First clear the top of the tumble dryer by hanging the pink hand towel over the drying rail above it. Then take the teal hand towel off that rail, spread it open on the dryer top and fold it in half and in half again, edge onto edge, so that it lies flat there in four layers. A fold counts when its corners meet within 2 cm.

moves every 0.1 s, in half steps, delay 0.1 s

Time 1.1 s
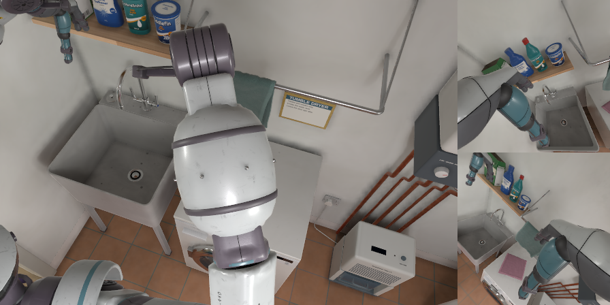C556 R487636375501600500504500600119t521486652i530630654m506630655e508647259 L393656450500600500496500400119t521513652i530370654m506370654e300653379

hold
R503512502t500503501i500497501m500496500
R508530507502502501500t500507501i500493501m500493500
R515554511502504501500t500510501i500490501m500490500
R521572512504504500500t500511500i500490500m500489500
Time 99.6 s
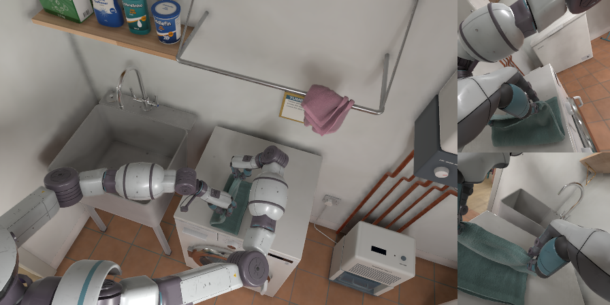C556 R521826440488599506410487542000t523540653i534558654m506558653e523785325 L505825393517598499402517510000t522449653i531429655m506430654e357773394

R541540484507498516500 L537538484500500504500
R539546488507496516500 L535546488501502507500
R528554491507494516500 L531550490502504513500
R517556494507494516500t501525491 L522554494502504517500
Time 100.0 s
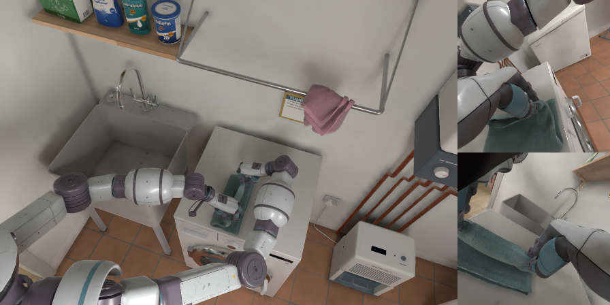C556 R528835437477597510411475539000t523540653i534558654m506558653e521787325 L512834390514599498402514511000t522449653i531429655m506430654e365775389

R511548497505494515500 L517546494503502515500
R508536498504494509500 L512534495502502513500
R505518499502496504500 L505518499e523490492
Le509490500
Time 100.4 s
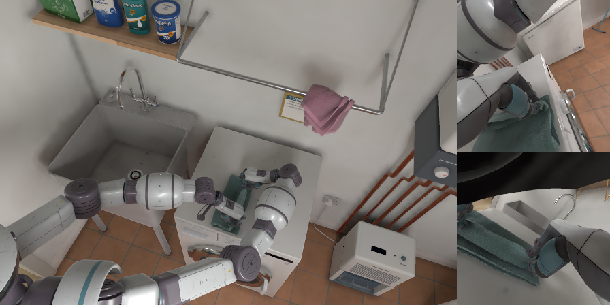C556 R530844436468594513413465534000t523540653i534558654m506558653e517790331 L515843389503600499401503513000t522449654i531429655m506430654e375776384

R498500499 L499500502502500501500
R498502499
hold
hold
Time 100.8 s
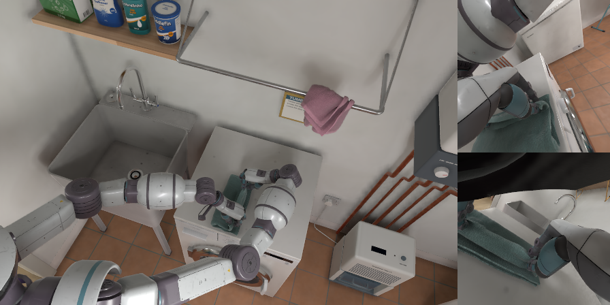C556 R530844436468594513412465534000t523540653i534558654m506558653e517790331 L515843389502600499401502514000t522449654i531429655m506430654e377774383

hold
hold
Rt501523492i495487494m500495497 Lt503474489i498518493m501507497
Rt500513496i496497498m500506500 Lt501488495i499508497m500499499
Rt499497500i497516502m500515501 L500500500t500510499i499492499m500488500
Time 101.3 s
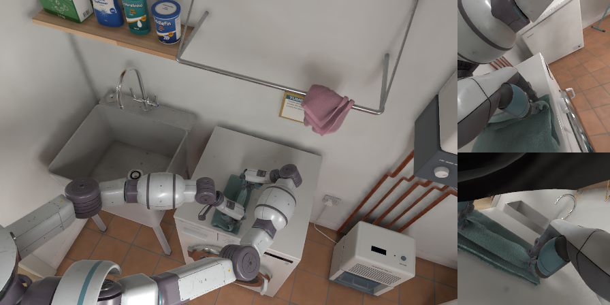C556 R530844436468594513412465534000t523540653i534558654m506558653e517790331 L515843389502600499401502514000t522449653i530429655m506430654e377774384

Rt499488501i498525502m500527502 Lt501520500i500485500m500487500
Rt500485501i498524500m500523501 Lt501524500i500482500m500484501
Rt499485501i498517499m500515500 Lt500517500
Rt500494500i499508499m500506500 Lt499507500i500496500m500495500
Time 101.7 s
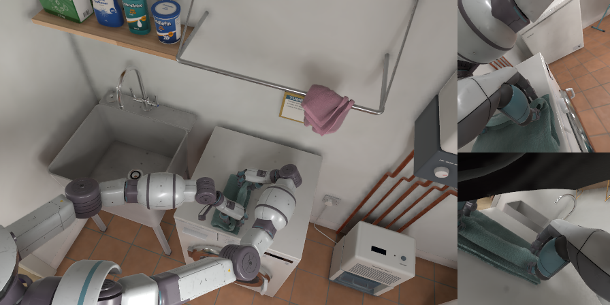C556 R530844436468594513412465534029t522532653i531581655m506582655e517790331 L515843389502600499401502514029t522466653i530416655m506417654e376774384

Rt500499500i500503500 Lt500501500
Rt500502500
Rt500502500 Lt500499500
R500496500 L500496500501500498500
R500484500 L498484499500498496500
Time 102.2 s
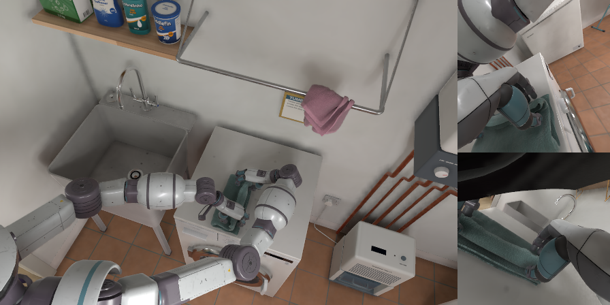C556 R530844436468594513412465534041t521527653i530588655m506588655e517790331 L515843389502600499401502514040t521473653i530412655m506412654e376774384

R500470500 L497470501500498491500
R497452501 L495454501502496485500
R497440501e520482486 L493440501502496480500
R497428501 L489428499501496482500
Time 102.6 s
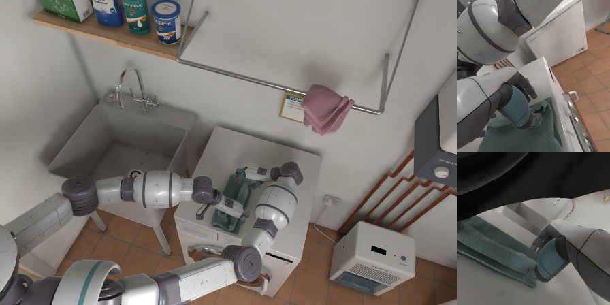C556 R530838436468594513412465534040t522527653i530588655m506588655e518789330 L514837389509600501401509512040t521472653i530412655m506412654e372774387

R500422500 L488422498499496486500
R500418500 L490420497500498491500e473470524
R501422498 L489424496e484462521
R500430500 L491428495e490462517
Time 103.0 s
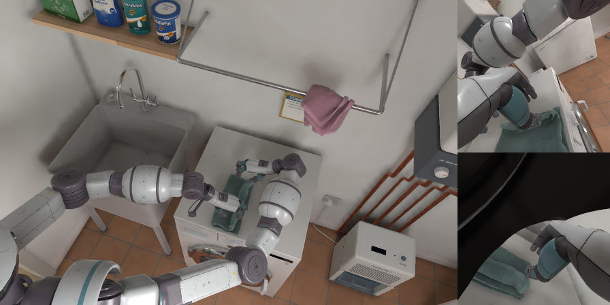C556 R530822436468594513412466534040t522527653i530588655m506588655e522784327 L512821389519598502402519509040t521472653i530412655m506412654e363771392

R503438499 L490440497e492470514
R500452500 L492454498e494476510
R500468500 L494466499
R500486500
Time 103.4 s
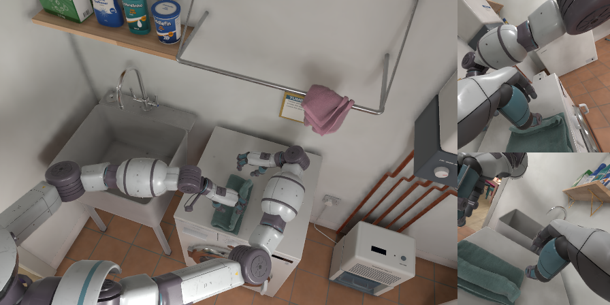C556 R530808436468594513412466534040t522527653i530588655m506588655e525780327 L510808388520598502402519509040t521472653i530412655m506412654e361764395

L500496500
hold
hold
hold
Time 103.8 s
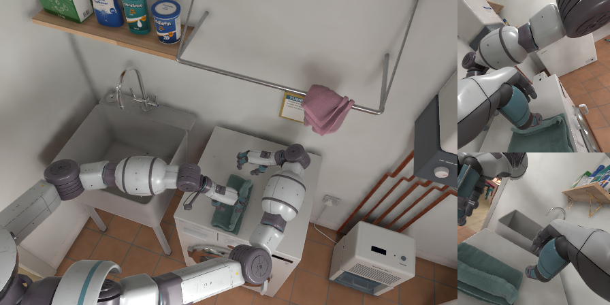C556 R530807436468594513412465534040t522527653i530588655m506588655e525779327 L510806388519598502402519509040t521472653i530412655m506412654e361763396

hold
R499498502
hold
hold
R492516502498500499500t500501500i500499500m500499500 L495516504499500502500i500501500
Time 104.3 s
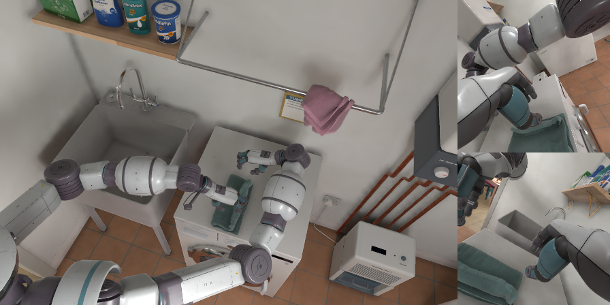C556 R530806437468594513412465534040t522527653i530588655m506588655e525779327 L510806388519598502402519509040t521472653i530412655m506412654e361763396

R482532504498500496500t500504500i500496500m500495500 L490534510500498504500t500496500i500505500m500504500
R474550506499502495500t500508500i500492500m500492500 L485552514499498506500t500493500i500508500m500507500
R470560508499502495500t500510500i500490500m500490500 L485560519498498508500t500490500i500510500m500510500
R468568507497500494500t500511500i500489500m500494500 L485568519497498510500t500489500i500508500m500511500
